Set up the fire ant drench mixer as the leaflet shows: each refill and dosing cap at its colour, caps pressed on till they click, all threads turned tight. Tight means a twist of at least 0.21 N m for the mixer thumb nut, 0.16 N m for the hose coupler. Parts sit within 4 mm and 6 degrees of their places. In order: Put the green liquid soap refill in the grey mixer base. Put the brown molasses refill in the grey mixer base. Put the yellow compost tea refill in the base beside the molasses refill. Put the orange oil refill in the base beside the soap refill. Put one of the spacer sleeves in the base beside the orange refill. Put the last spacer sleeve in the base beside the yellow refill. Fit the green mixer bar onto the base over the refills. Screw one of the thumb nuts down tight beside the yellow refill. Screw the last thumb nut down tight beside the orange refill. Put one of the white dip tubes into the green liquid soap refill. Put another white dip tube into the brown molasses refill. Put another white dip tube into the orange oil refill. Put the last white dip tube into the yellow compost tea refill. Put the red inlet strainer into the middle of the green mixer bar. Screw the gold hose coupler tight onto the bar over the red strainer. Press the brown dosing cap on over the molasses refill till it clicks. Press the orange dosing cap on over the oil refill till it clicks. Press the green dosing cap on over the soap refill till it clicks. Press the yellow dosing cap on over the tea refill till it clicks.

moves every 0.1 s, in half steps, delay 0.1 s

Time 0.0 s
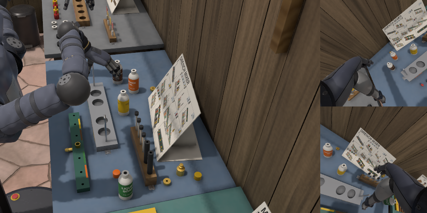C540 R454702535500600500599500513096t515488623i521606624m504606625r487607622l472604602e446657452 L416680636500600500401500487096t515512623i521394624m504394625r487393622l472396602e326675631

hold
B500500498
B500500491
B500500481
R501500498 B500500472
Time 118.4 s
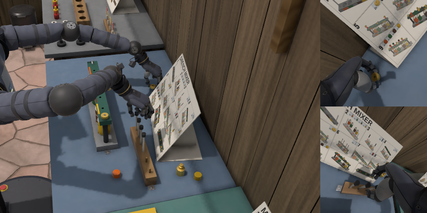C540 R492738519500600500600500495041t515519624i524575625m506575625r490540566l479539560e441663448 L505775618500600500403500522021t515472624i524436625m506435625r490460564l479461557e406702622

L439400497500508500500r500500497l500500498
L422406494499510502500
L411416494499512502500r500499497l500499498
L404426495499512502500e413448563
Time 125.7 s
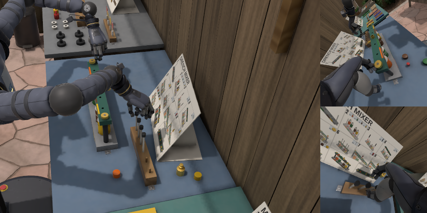C540 R492738520500600500600500495041t515519624i524575625m506575625r490540566l479539560e441663448 L434737622500600500455500589043t515484624i523425625m506425625r490459566l479460559e349681659

L438500467500502500500i502497500e454510508
L433500489i502503500e442514508
R498498503 L447500516i501502500e448518507
L472502537i500502500m500507499
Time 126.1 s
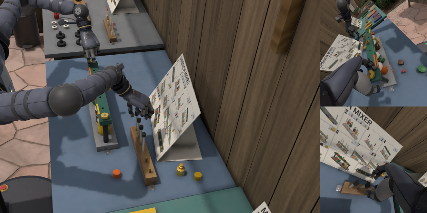C540 R492738519500600500600500495041t515519624i524575625m506575625r490540566l479539560e441663448 L424737615500600500455500589050t515483624i524420625m506417626r490459566l479460559e341683660

L507502548m500506499
L537502547m499506499
R501502498 L562500533i500501500m498504500
L568506514
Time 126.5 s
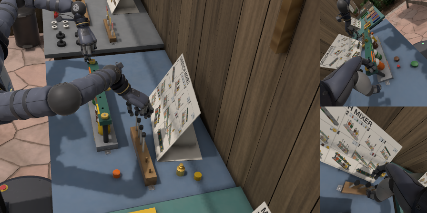C540 R491737520500600500600500495041t515519624i524575625m506575625r490540566l479539560e441663448 L423736624501600500455501589044t515484624i524422625m508427624r490459566l479460559e338684660

L551504488m499498501e552484491
R501500498 L527502465i500495501m500497501e530482492
R499498497 L492498454i500495501
L465498452m500498500
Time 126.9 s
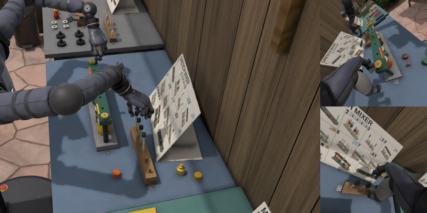C540 R492738520500600500600500495041t515519624i524575625m506575625r490540566l479539560e441663448 L434737622500600500455500589043t515484624i523426625m506425625r490459566l479460559e349681659

L466500467i502497500
Li502502500
Li500502500
L501500503i500502500
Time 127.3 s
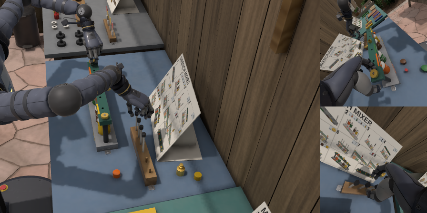C540 R491738519500600500600500495041t515519624i524575625m506575625r490540566l479539560e441663448 L429737615500600500455500589047t515483624i524420626m506422625r490459566l479460559e346681659

L496500500
L470500496
L448500498i499502499m501502500
L450500515
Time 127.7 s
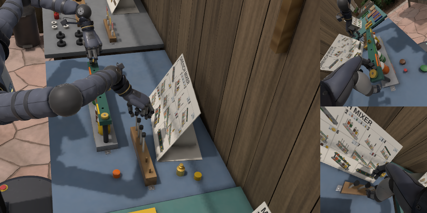C540 R492738519500600500600500495041t515519624i524575625m506575625r490540566l479539560e441663448 L429737615500600500455500589047t515484624i524421626m506421626r490459566l479460559e344682660

L470500536m501508499
L505502547m499507498
L537502547m499505499
L562500533m498503499e550478494
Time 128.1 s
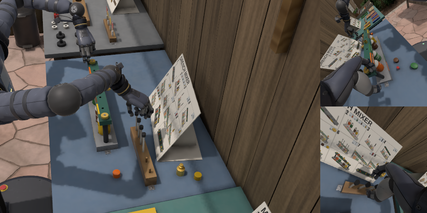C540 R491737520500600500600500495041t515519624i524575625m506575625r490540566l479539560e441663448 L421737621500600500455500589045t515484624i523423625m509424625r490459566l479460559e337685660

L567504511m499498501
L552504486i500498501m499497501
L527502465m500496501
L492498454
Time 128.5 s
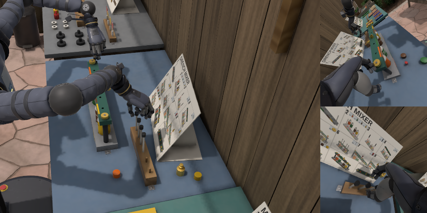C540 R492738520500600500600500495041t515519624i524575625m506575625r490540566l479539560e441663448 L433737624500600500455500589043t515484624i523425625m506426625r490459566l479460559e348681659

L462498450i501498500
L437500461i502498500
L435498476i502503499e448508507
R496498502 L484498479i501502500
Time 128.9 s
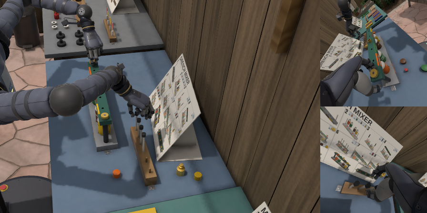C540 R492738519500600500600500495041t515519624i524575625m506575625r490540566l479539560e441663448 L430737616500600500455500589048t515483624i523420626m506422625r490459566l479460559e344682660

L544500484i500501500
L575502511
L564500537
L510500531
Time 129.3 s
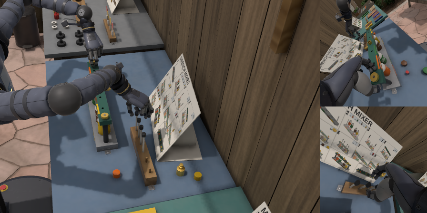C540 R491738520500600500600500495041t515519624i524575625m506575625r490540566l479539560e441663448 L433737614500600500455500589046t515484624i524422626m507423625r490459566l479460559e350680659

L454498508e458504508
L426498487e436508511
L428500472i500504500e439512509
R499500497 L480502470i500505500
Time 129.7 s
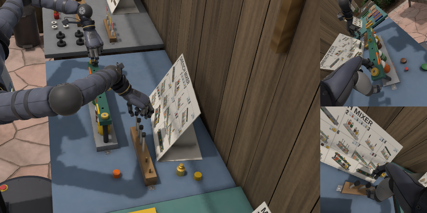C540 R492738520500600500600500495041t515519624i524575625m506575625r490540566l479539560e441663448 L430737617501600500455500589049t515484624i523417626m506422625r490459566l479460559e344681660

L543500481m500507499
L572500512m500501500
L563502539
L510500531
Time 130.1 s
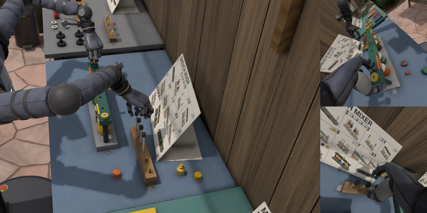C540 R491738519500600500600500495041t515519624i524575625m506575625r490540566l479539560e441663448 L433737614500600500455500589045t515484624i524423626m506424625r490459566l479460559e350680658

L455498506e458504508
L426496485e436508511
L428500472e441516510
L481502473e493498500
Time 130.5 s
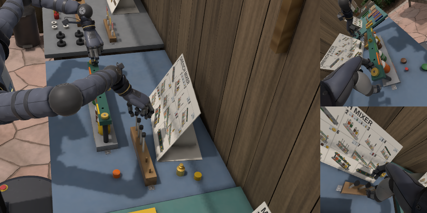C540 R492738519500600500600500495041t515519624i524575625m506575625r490540566l479539560e441663448 L428737616501600500455500589050t515484624i524419626m506418626r490459566l479460559e344681660

L543500481m500506499
L572500512m500501500
L563502539
L511500529
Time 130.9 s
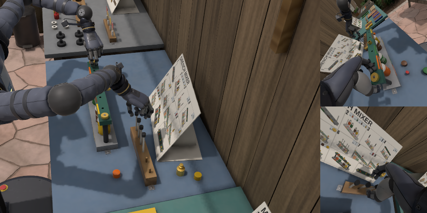C540 R491738520500600500600500495041t515519624i524575625m506575625r490540566l479539560e441663448 L430737613500600500455500589045t515484624i524423626m506423625r490459566l479460559e350680658

L455500506
L425498486
L427500474e442512508
L482502471e496494500
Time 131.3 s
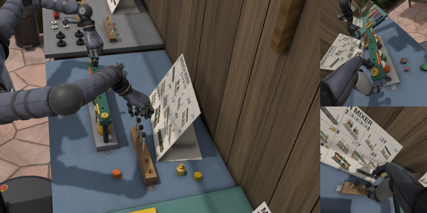C540 R492738519500600500600500495041t515519624i524575625m506575625r490540566l479539560e441663448 L428737616501600500455501589050t515484624i524419626m506418626r490459566l479460559e344682660

L539500476m500507499e550476490
L547502490m500502500e547482490
L526500503m500500499
L506500506m500499500
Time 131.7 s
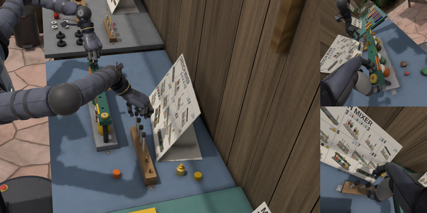C540 R492738520500600500600500495041t515519624i524575625m506575625r490540566l479539560e441663448 L430737612500600500455500589045t515484624i524423626m506424625r490459566l479460559e348680659

hold
L497498501
hold
hold
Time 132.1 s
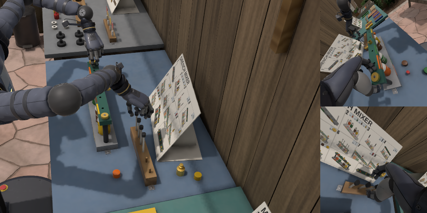C540 R491738520500600500600500495041t515519624i524575625m506575625r490540566l479539560e441663448 L431737613500600500455500589046t515484624i524423626m506422625r490459566l479460559e349680659

hold
Lt500492500i500509500m500509500
Lt500488500i500513500m500512500
Lt500488500i500513500m500512500
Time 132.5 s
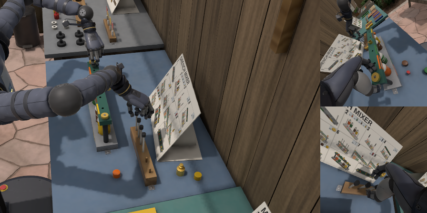C540 R491738519500600500600500495041t515519624i524575625m506575625r490540566l479539560e441663448 L431737613500600500455500589042t515482625i524425626m506424625r490459566l479460559e349680659

Lt500489500m500511500
Lt500501500i500502500m500506500
Lt500494498i499506498m500502498
Lt501482494i498512496m499507496r500500497l500500498
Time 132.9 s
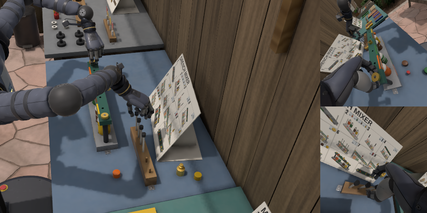C540 R491738519500600500600500495041t515519624i524575625m506575625r490540566l479539560e441663448 L431737613500600500455500589023t515474625i524435626m506437626r490459566l479460559e349680659

Lt502475492i498514496m499509495
L500500500500516500500i498513496m500509496r500500497l501500497
L500500500500546500500t503475492i498514495m500510496r500500497
L500500500500566500500i498515495r500500497l501499498
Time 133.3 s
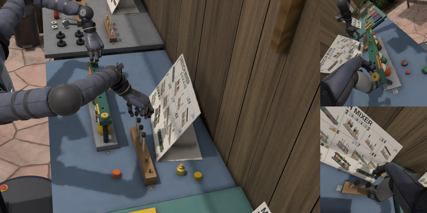C540 R491738519500600500600500495041t515519624i524575625m506575625r490540566l479539560e441663448 L431737613500600500459500591020t515472624i524436626m506437625r490459564l479460557e350680658

L498500499500572500500r500500497l500500498e561494482
L498500499500574500500t503475491r500500497l500500498
L498498499500574500500t503473490i497516494m500511495l500500498
L498498499500572500500r500499497l500499498
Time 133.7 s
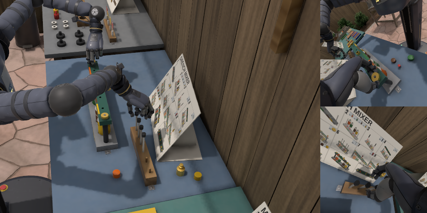C540 R492738519500600500600500495041t515519624i524575625m506575625r490540566l479539560e441663448 L431737612500600500512500599020t515472624i524436626m506438625r490460560l479460554e362680655

L498500499500572500500t504472489i497517494l500499498e558494471
L498498499502572501500r500499498l500499498
L498498499502572501500r500499498
L499498502500572500500l500499499e542492471
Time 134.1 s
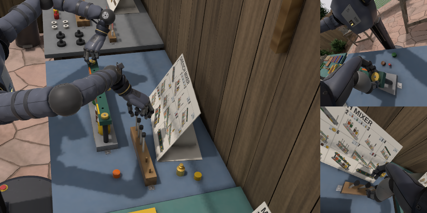C540 R492738519500600500600500495041t515519624i524575625m506575625r490540566l479539560e441663448 L431737612500600500563500578020t515472624i524437626m507438625r490459557l478459552e375679649

L499498502500572500500
L497498501502554501500
L499498502500526500500t504471489i497518494m499512495r500499500
Lt504469488i497519493m499513494
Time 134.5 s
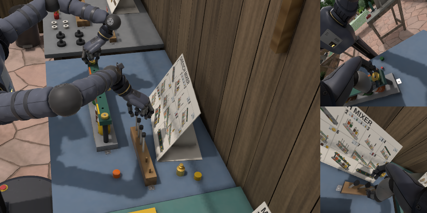C540 R492738519500600500600500495041t515519624i524575625m506575625r490540566l479539560e441663448 L431737612500600500592500538020t515472624i524436626m507438625r490458556l478458551e384679644

hold
Lt503469488
L499498502503516499500
L499498502501544498500e515488486
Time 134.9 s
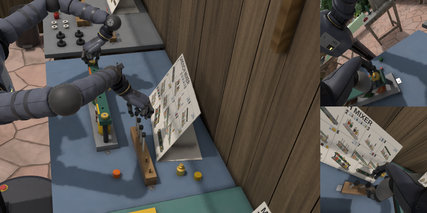C540 R491738519500600500600500495041t515519624i524575625m506575625r490540566l479539560e441663448 L431737612500600499594500535020t516472624i524436626m507438625r490457556l478458551e384679643

L499498502500564500500e519472476
L499498502500572500500t503470489m499512495e516470477
L499498502501574498500
L500498504501574498500e506484490
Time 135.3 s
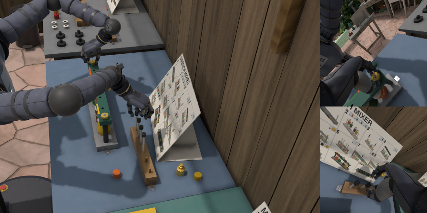C540 R491738519500600500600500495041t515519624i524575625m506575625r490540566l479539560e441663448 L431737612500600500600500492020t517472624i524436626m506438625r490457556l478458551e387675639

L500498504500556500500t499471489i497519493m500510496e501478491
L501498503502526501500
Lt495473489m500508496
Lt494473490i497518494
